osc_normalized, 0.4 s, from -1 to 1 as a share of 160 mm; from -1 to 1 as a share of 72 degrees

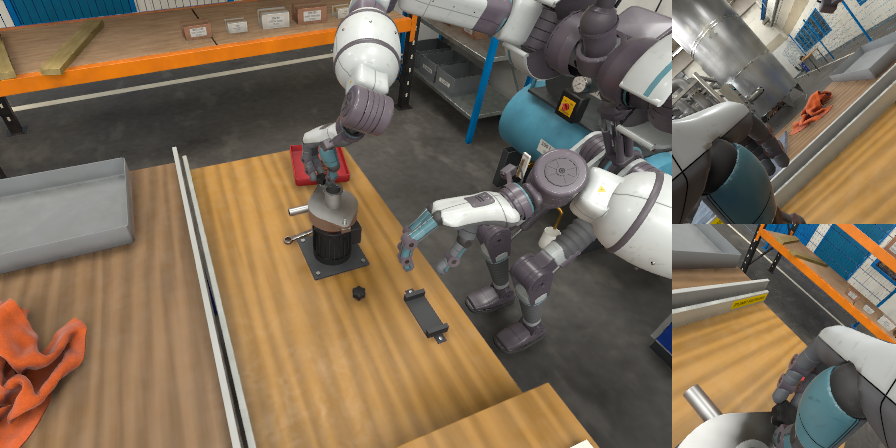R 792 -70 900, -1 -2 -100, 33 -95 2, 23, tips 14 35 153, 32 77 154, 5 80 155. L 726 300 956, 45 7 -89, -88 19 -43, 60, tips 22 -18 153, 30 -98 155, 6 -98 154. Base. Camera 1071 723 1528, -27 -68 -68, -93 36 2

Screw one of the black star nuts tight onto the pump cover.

[-0.006, 0.004, -0.001, -0.001, 0.007, 0.531, 0.36, 0.040, -0.048, 0.005, -0.005, 0.065, 0.002, 0.000, 0.037, 0.000, 0.000, 0.000, 0.000, 0.000, 0.000, 0.000, -0.01, 0.000, 0.000, 0.000, 0.000, 0.000, 0.000, 0.000, 0.000, 0.000, 0.000, 0.000, 0.000]
